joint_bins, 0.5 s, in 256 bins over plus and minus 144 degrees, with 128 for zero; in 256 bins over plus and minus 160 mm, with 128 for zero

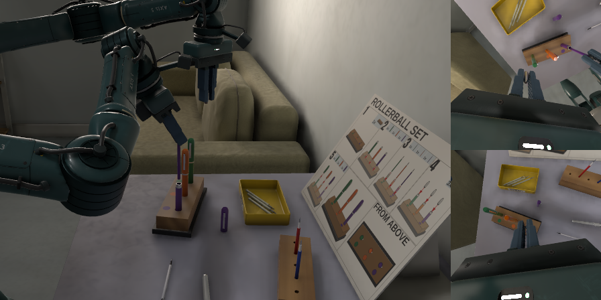R joints 75 5 -66 94 46 -102 -118, 510 53 209, 49 8 -87, 19 -98 2, 5. L joints 97 22 -80 56 -92 105 160, 592 178 257, 0 1 -100, -82 -57 0, 11. Torso joints 326. Base. Camera 373 -798 548, 24 89 -39, 97 -25 5

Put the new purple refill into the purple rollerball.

127 128 127 128 127 129 128 15 128 128 128 128 128 128 128 0 128 128 128 128
